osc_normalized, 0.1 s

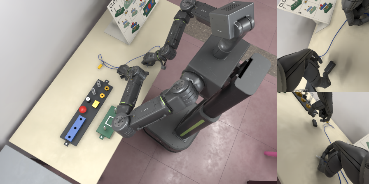R 355 22 -1, 0 0 -100, 90 44 0, 0, tips 15 32 90, 16 46 91, 5 38 53, -9 35 47, -18 36 43. L 421 182 26, 11 25 -96, -91 41 0, 18, tips 14 -18 90, 14 -60 91, 5 -36 62, -8 -34 55, -18 -33 50. Base. Camera 80 643 1292, 15 -32 -94, -79 -60 8

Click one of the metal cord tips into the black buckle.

[-0.001, 0.004, -0.001, 0.000, 0.000, 0.000, 1.00, 0.000, 0.000, 0.000, 0.000, 0.000, 0.000, 0.000, 0.000, 0.000, 0.000, 0.000, 0.000, 0.000, 0.000, 0.000, 0.001, 0.002, 0.001, 0.019, -0.016, 0.002, 0.55, 0.000, 0.000, 0.000, 0.000, 0.000, 0.000, 0.000, 0.000, 0.000, 0.000, 0.000, 0.000, 0.000, 0.000, 0.000, 0.000, 0.000, 0.000]
